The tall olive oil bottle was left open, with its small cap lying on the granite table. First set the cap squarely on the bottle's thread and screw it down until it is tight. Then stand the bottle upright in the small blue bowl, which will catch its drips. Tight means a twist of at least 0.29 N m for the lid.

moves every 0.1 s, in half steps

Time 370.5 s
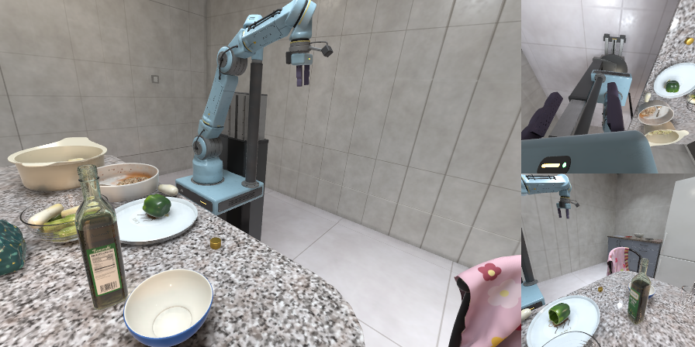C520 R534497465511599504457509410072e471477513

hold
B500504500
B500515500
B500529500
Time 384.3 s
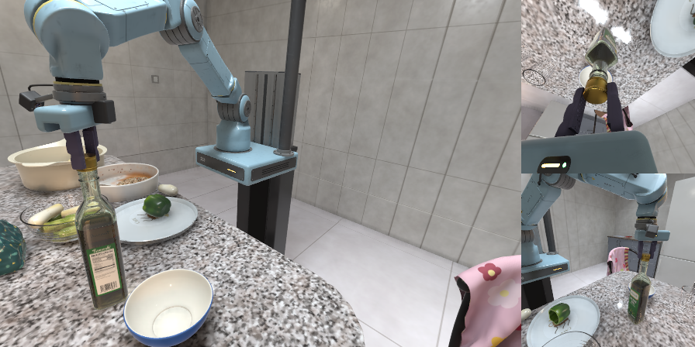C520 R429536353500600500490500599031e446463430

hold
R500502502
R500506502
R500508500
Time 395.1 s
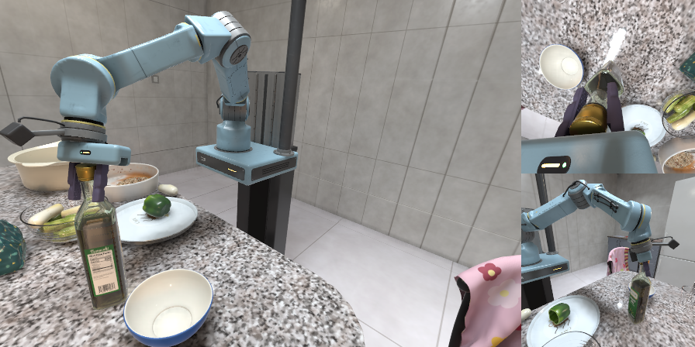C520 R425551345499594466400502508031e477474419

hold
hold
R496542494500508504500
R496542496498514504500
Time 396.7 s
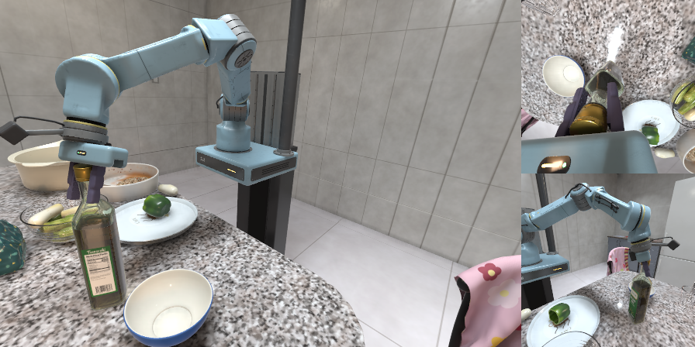C520 R424552346493594467404502526031e481475418

R500456498
R500422500
R504404502500498498500
R524412494500496498500
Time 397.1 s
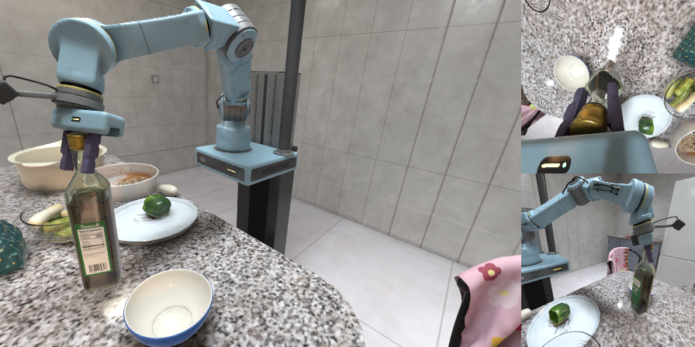C520 R425536345493594466403502526031e481469422

R547436482500494498500
R572466470500490500500
R585490465500488500500
R593502462500488498500
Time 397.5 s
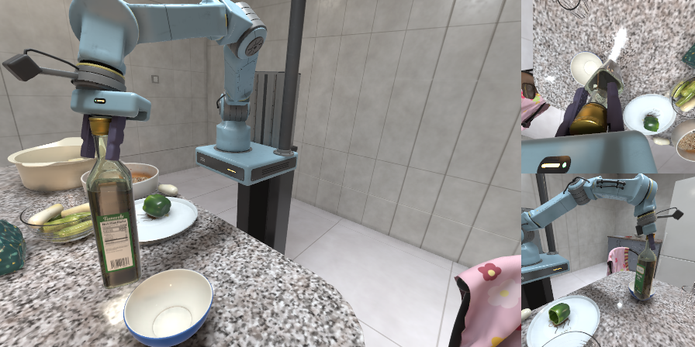C520 R441530338495594466402501518031e487468423

R593500462500488498500
R585498465500488498500
R576500472500490500500
R558500477500492500500
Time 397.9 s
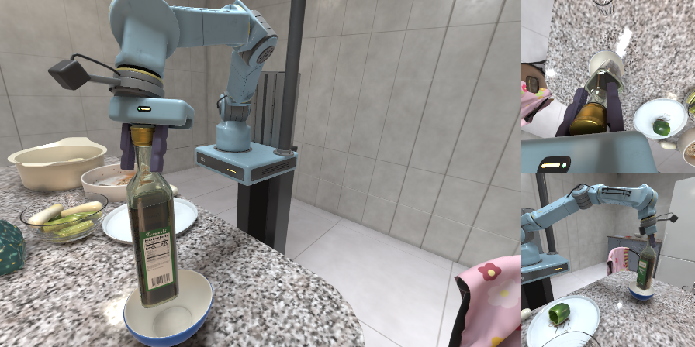C520 R459531331498594466401501510031e494472422

R537496485
R516496495500498498500
hold
hold
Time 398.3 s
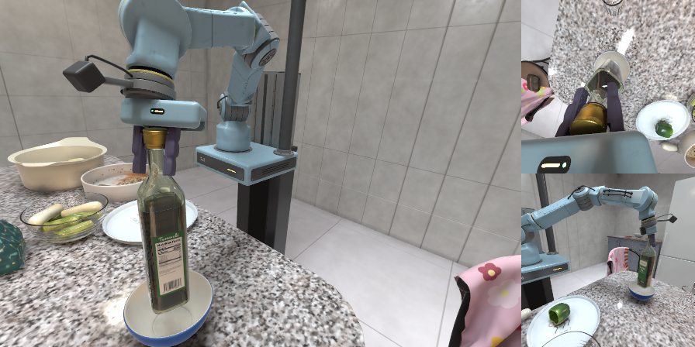C520 R462531329499594466400502509031e495473422

hold
hold
hold
R500512504
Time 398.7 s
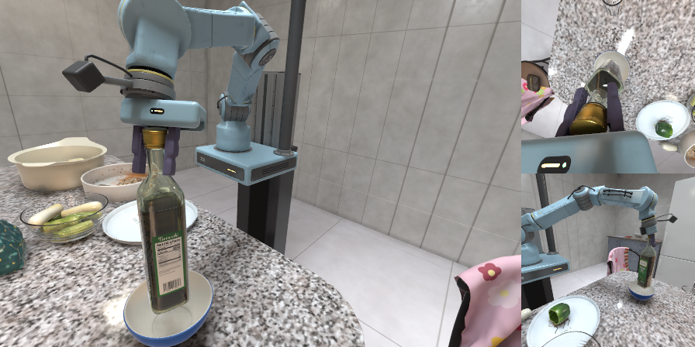C520 R462531329499594466400502509031e495473422

R500532506502500500500e511518493
R502548506504500500500e511524489
R502550504
R500546504
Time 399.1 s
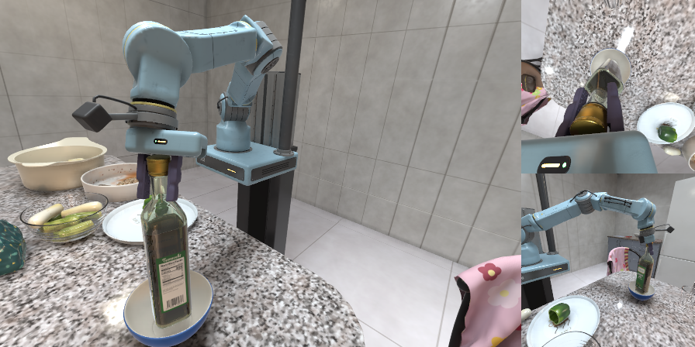C520 R462543330498595468400501509031e497477420

R500536502
R500526502
R500514502
R500508502
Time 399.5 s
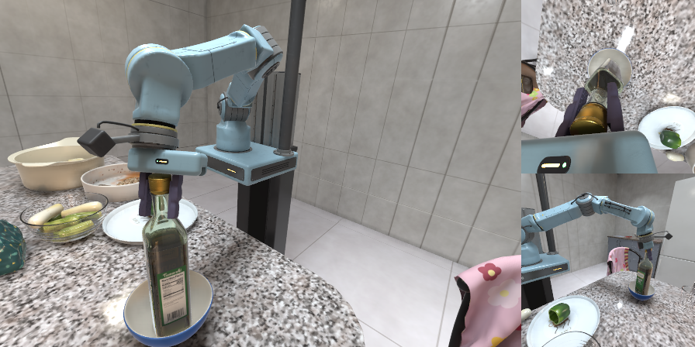C520 R462549330498595468400501509031e498480419

R500506502
R500504500
R500504500
hold
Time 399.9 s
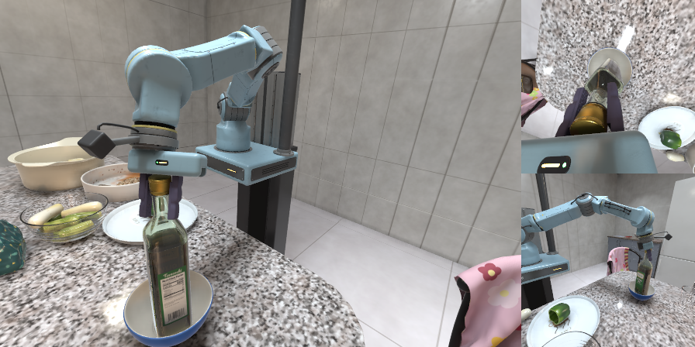C520 R462549331499595468400502509031e498480419

R502504500500500500500
R502508498500500500517
R500506498
R498504500
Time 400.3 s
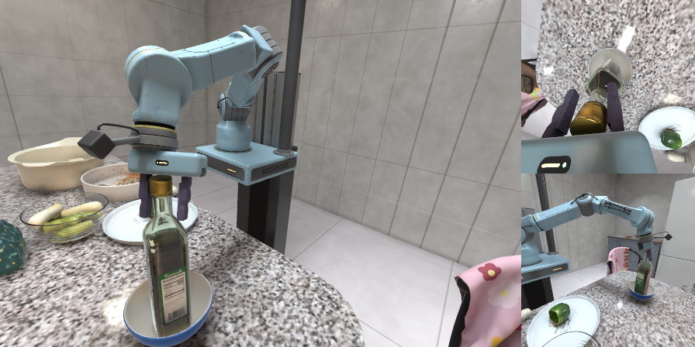C520 R462549331499595468400502509048e498480418

R498502500
R496498500500500502524
R492486505
R493468511
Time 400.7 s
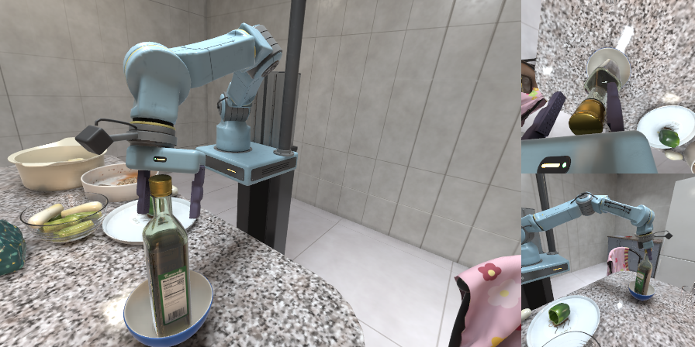C520 R461547331498595468400501509072e498479419

R496444520502500500500
R498424528
R501408532500500500500
R501404534
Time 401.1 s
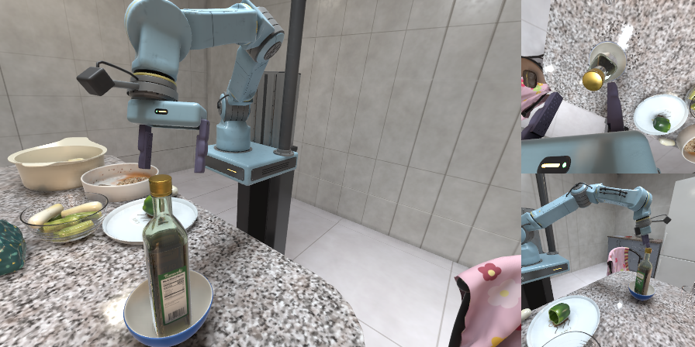C520 R461529337498595468400501508072e498469425

R503406532
R500412530
R500432524
R499458516
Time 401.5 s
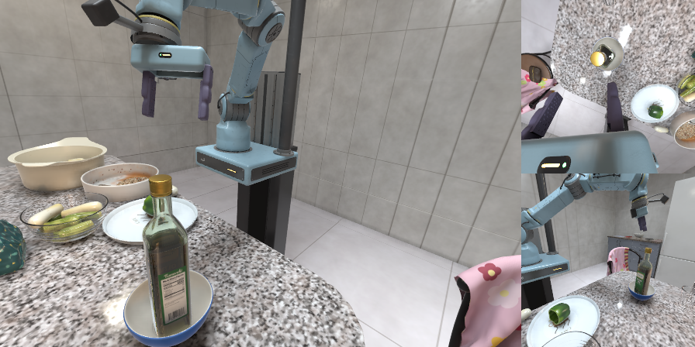C520 R461512343498595468400501509072e498458432

R500480506
hold
hold
hold
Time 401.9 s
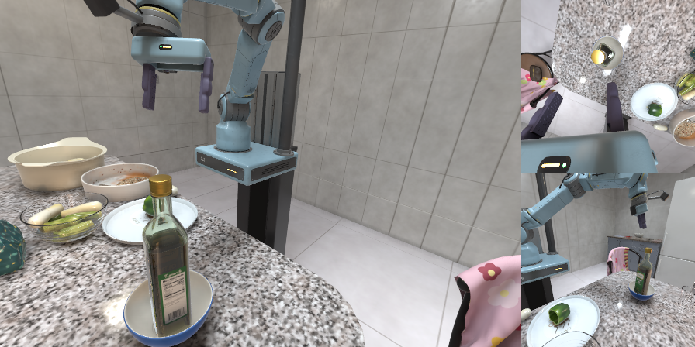C520 R461511344498595468400501509072e498457433

hold
hold
hold
hold
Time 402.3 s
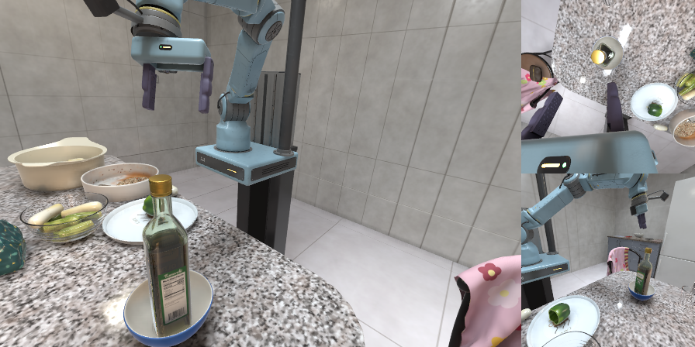C520 R461511343498595468400501509072e498457433

hold
hold
hold
hold
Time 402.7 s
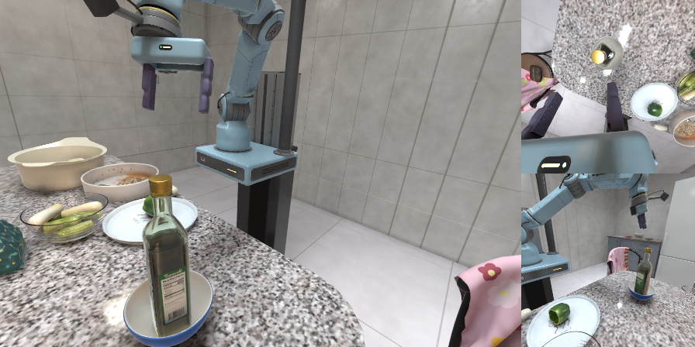C520 R461511343498595468400501509072e498457433

done
